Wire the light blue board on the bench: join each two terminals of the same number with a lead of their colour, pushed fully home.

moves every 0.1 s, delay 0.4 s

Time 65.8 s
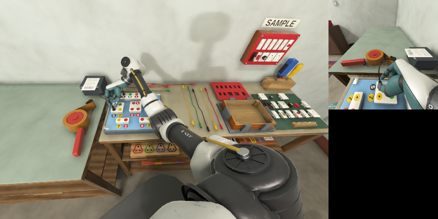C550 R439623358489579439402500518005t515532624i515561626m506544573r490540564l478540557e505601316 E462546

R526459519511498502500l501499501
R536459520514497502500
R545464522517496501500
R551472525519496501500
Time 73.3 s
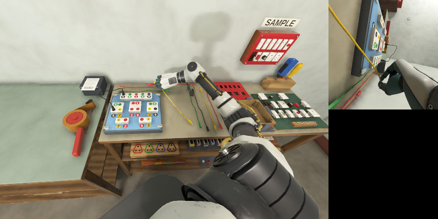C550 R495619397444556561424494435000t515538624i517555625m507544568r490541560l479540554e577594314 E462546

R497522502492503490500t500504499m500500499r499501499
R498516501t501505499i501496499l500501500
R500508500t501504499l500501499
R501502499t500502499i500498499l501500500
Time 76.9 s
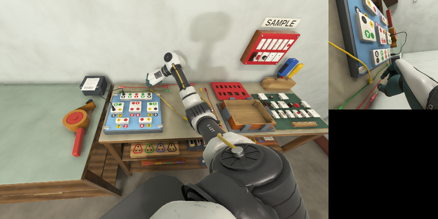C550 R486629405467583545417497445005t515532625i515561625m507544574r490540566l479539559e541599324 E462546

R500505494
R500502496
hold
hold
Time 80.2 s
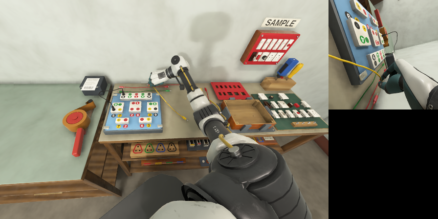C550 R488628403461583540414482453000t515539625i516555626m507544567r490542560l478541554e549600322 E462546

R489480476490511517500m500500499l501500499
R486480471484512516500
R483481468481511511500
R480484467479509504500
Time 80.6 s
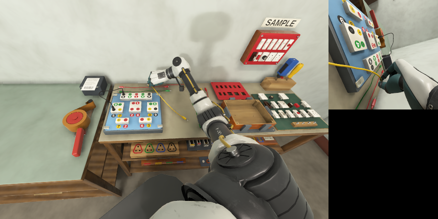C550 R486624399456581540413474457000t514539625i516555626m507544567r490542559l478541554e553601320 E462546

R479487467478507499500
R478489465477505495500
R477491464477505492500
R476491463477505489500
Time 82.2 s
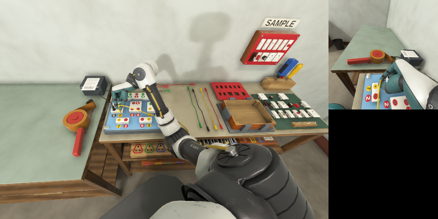C550 R452613343482588456406498535000t514539625i516555626m507544566r490542559l479541553e521618304 E462546

hold
hold
R500500498
R500503498
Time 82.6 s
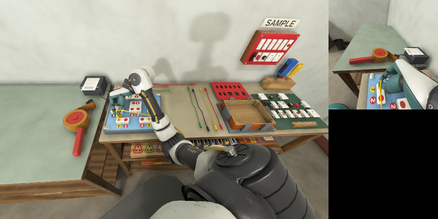C550 R450616340482587454406500535000t514539625i516555626m507544566r490542559l479541553e517620300 E462546

R500504498
R500504498
R499505498
R499505499
hold
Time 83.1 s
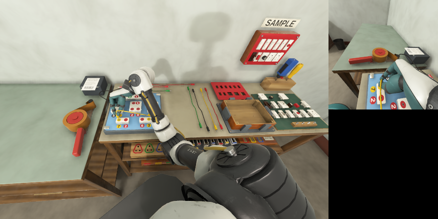C550 R450618340482587454406499535000t514539625i516555626m507544566r490542559l479541553e517620299 E462546

hold
hold
R500503499t501510498i501491497r500501499
R500507499m500501499
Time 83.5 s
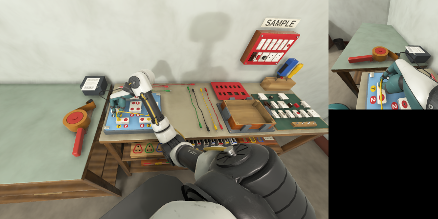C550 R449620340482587454406499535000t514539625i516555626m507544566r490542559l479541553e517621298 E462546

R501508499t501510497l500500499
R501506500i502490497
R501507500500500499500
R501508500
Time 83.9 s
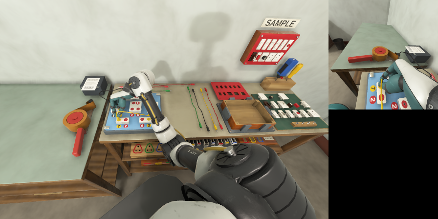C550 R449621340482587454406499535000t515539625i516555626m507544566r490542558l479541553e517621298 E462546

R501509500
R501510500
R501512500
R502513500
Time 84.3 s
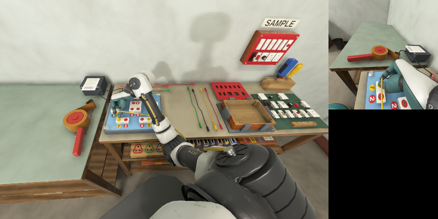C550 R449622341482587455406499535000t516540625i517556627m507545565r490543558l479541552e518621298 E462546

R502513499
hold
hold
hold
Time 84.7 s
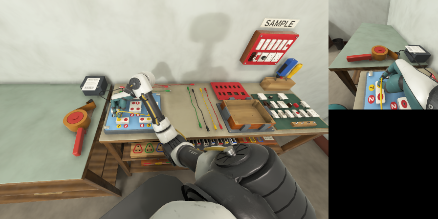C550 R449623342481587455406498535000t518539625i517555626m507545565r490543558l479541552e518621299 E462546

R501506500
R501503499
R500500499
R500498499
R500497499
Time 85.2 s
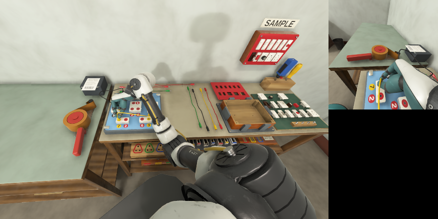C550 R449624342482587455406498535000t518539625i517555626m507545565r490543558l479541552e519622299 E462546

R500497499
Rt498506498i500494498m500499502r500499501l500500501
Rt498499499i499501499m499499505r500498504l500499503
Rt499494499i499505499m499500506r499500505l501498507
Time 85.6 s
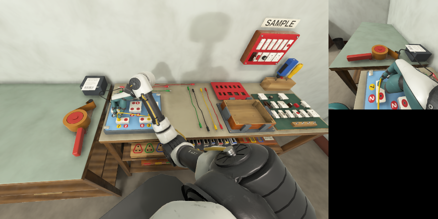C550 R450623341483587454406500535000t517539625i517555626m507545565r490543558l479541552e518621298 E462546

Rt499494499i499506499m500500503r500500504l500499506
Rt499495500m500500502r500501503
Rm500500502r500500502
Ri500501500m500500502
R500497499m500500502r500499501
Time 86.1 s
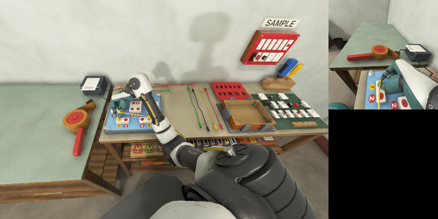C550 R450623341483587454406500535000t516537624i516557626m506544570r490541561l479539556e518621298 E462546

R501489502t500501500
R504479506r500499501
R508469509501501500500m500499501
R513464509501502499500
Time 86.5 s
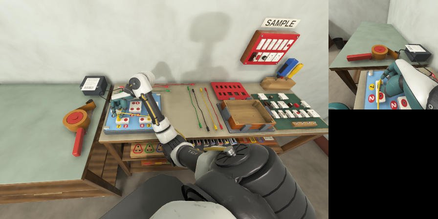C550 R450623341483587454406500535006t515532624i515561625m506544573r490542565l478539559e518621298 E462546

R523458506503504497500
R534457504504505495500
R546466503504507493500
R555479503505508490500
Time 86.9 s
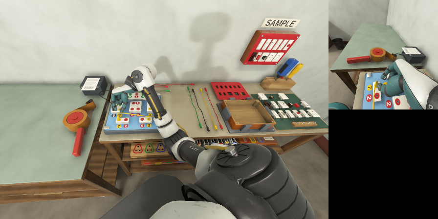C550 R452614344482588455407500536005t515533624i516561625m506544574r490541566l478539559e519618303 E462546

R561490503506509486500
R560495504508510483500
R552501505511512483500
R541507507515514485500
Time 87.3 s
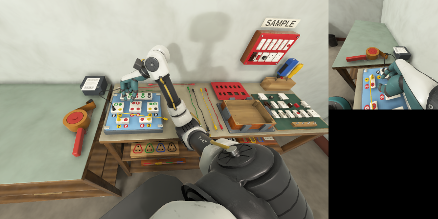C550 R468599347486591462410505544005t515533624i516561625m506543574r490540566l478539559e532612313 E462546

R528513508517516489500
R518516508518516493500
R512518505517515496500
R511517502516515497500
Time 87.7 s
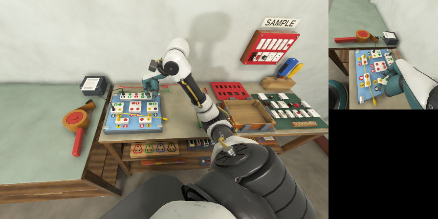C550 R492599350502597476421516560005t515533624i516561625m506543574r490540566l478539559e557603317 E462546

R512515498514516497500
R514514494512517497500
R517515491509520498500
R518518489505522499500
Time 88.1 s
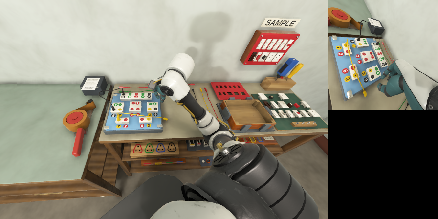C550 R501606354508600499439506579005t515533624i516561625m506543574r490540566l478539559e560611308 E462546

R517525492498521501500
R515532496493518503500
R512530499494511503500
R508523499497504502500
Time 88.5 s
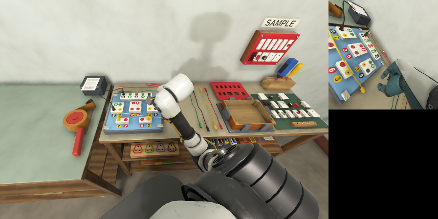C550 R508612353512599512462494592005t515533624i516561625m506543574r490540566l478539559e549625292 E462546

R503512499499501501500
R500503499
hold
hold
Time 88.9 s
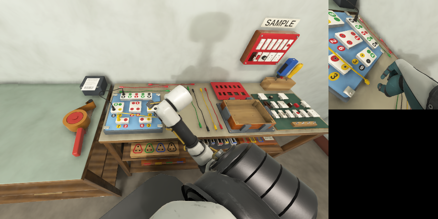C550 R513624351510599503482499598005t515533624i516561625m506543574r490540566l478539559e555627283 E462546

hold
hold
hold
R493505495505502503500
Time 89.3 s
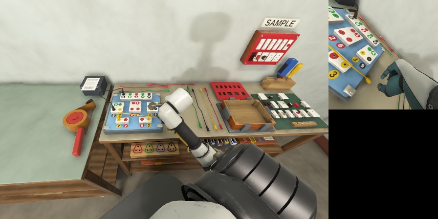C550 R514627352510600502482500598005t515533624i516561625m506543574r490540566l478539559e560627282 E462546

R487512492510503506500
R484516489513504507500
R485515490513504507500
R488512494508503504500
R491509498
R494505500
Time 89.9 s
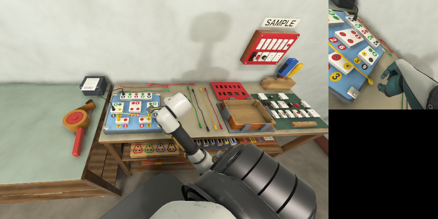C550 R511629350505600508485492599005t515533624i516561625m506543574r490540566l478539559e554630273 E462546

R496503500
hold
hold
hold
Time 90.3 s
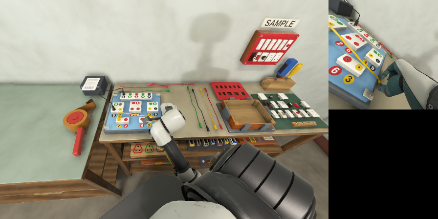C550 R506635349500598520490480597005t515533624i516561625m506543574r490540566l478539559e545634257 E462546

Rt500505500i500496500
hold
Rt500505500i500495500
Rt500505500i500495500
Rt500505500i500495500
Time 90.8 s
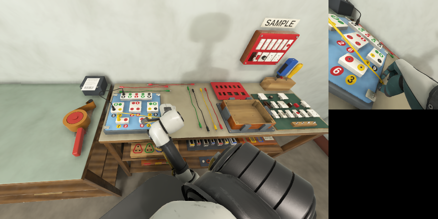C550 R506636349500598520490480597005t515533624i516562625m506543574r490540566l478539559e543634256 E462546

Rt500502499i500497499
Rt501504498i501495498m500500498r500500498l501500499
Rm500500497r500500497l501500498
Rt501506498i501493498m500500497l501500497
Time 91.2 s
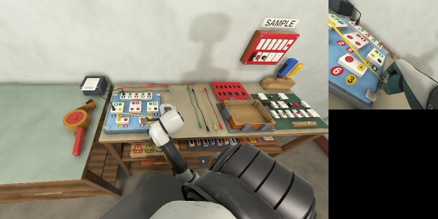C550 R506636349500598520490480597000t515538625i516558626m506543574r490540566l478539559e543634256 E462546

Rm500500497r500500497
R499496499
R499493499m500500498r500501498l500501499
R499489500
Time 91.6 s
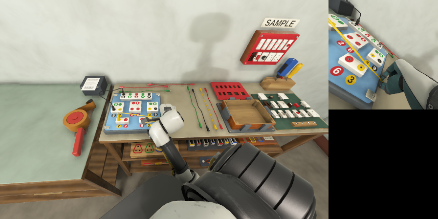C550 R506636349500598520490480597000t515539624i516557626m506543573r490540564l479539558e543634256 E462546

R499485500
R500486499
R500491499
hold
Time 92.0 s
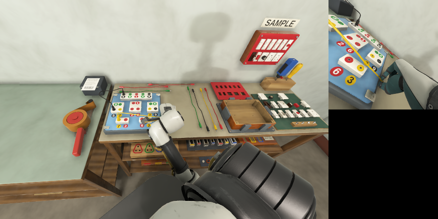C550 R506635349500598520490480597000t515539624i516556626m506543570r490541561l479540556e543634257 E462546

hold
hold
hold
hold
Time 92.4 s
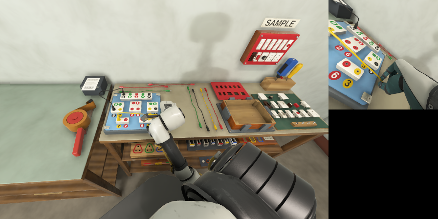C550 R506631349500598520490480597000t515539624i516556626m506543569r490541561l479540555e541634260 E462546

R499499500
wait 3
R495489500498495499500
R492481501495490498500
R490477503491485497500
R490479503488481496500
